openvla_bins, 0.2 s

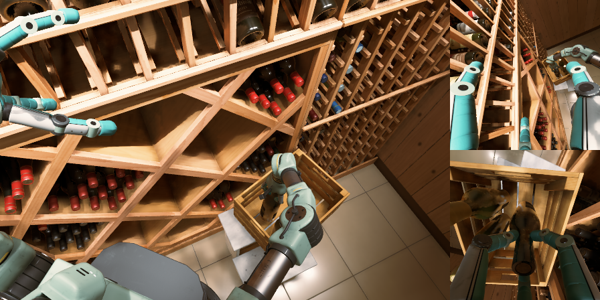R 200 175 1201, 1 53 85, -24 -82 51, 22, tips 0 -20 145, 16 9 145, -17 8 145. L -200 -85 391, 58 -21 79, 64 71 -28, 142, tips 0 82 147, 71 -41 147, -71 -41 147. Camera 1613, -1 -52 -85

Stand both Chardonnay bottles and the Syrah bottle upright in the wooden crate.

128 133 136 128 128 128 13 128 128 128 128 128 128 128 128 128 128 128 128 128 128 128 255 128 128 128 128 128 128 128 128 128
